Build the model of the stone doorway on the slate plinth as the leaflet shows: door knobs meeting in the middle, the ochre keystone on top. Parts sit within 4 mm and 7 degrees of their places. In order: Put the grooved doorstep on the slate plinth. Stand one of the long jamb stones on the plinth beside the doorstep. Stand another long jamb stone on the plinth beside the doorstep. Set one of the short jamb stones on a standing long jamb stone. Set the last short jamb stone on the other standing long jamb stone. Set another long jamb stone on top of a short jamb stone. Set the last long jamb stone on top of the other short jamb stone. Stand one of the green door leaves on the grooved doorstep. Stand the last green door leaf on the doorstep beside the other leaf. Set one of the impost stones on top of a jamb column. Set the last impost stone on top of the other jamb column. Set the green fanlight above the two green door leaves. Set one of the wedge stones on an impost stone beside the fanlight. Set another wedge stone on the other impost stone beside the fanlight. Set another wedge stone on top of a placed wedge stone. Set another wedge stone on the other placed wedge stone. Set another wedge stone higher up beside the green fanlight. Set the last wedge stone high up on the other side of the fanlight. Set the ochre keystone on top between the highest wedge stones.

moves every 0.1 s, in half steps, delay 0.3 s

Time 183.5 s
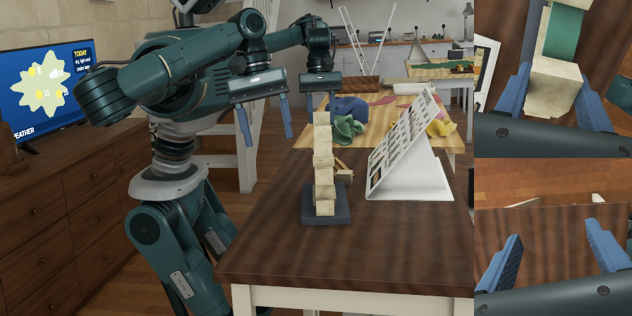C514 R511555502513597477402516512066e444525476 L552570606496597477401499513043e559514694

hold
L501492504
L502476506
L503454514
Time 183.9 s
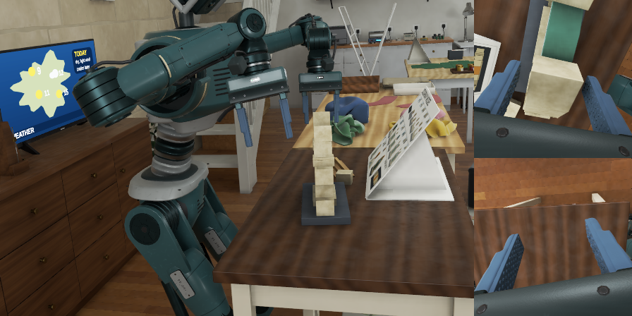C514 R511555502513597477402516512066e444525476 L552570606496597477401499513066e559514694

L508428525
L520430546502504499500e472476543
L538458569502506499500e463494560
L551484585502508499500e459516570
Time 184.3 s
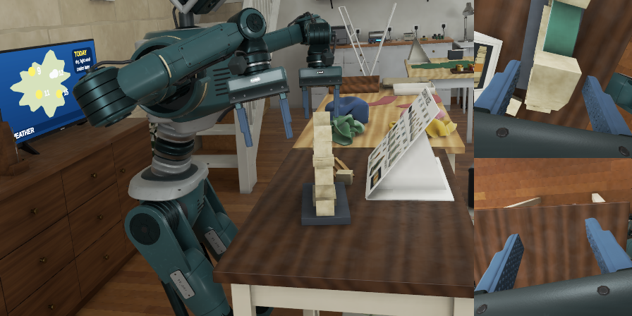C514 R511555502513597477402516512066e444525476 L553566607496597477401499513066e558512695

L555498590502508499500e457522566
L551518585502510499500
L544546573502510499500
L533574558502510499500
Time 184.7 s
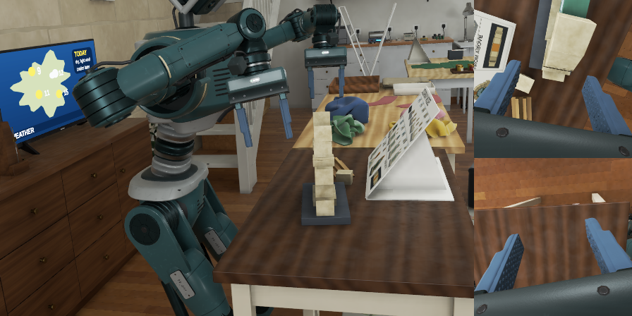C514 R511555502513597477402516512066e444525476 L560556621496597478401500517066e551511707

L524592540502510499500
L518600529502510499500
L515604522502508499500
L512602521502508499500e496526506
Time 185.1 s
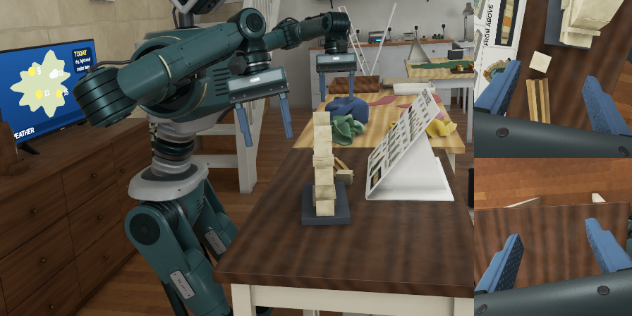C514 R511555502513597477402516512066e444525476 L569564636494598479403499524066e543518717

L512604521502508499500e501524502
L512600521502508499500e500526500
L512600519500508500500e506528493
L511584517499508498500
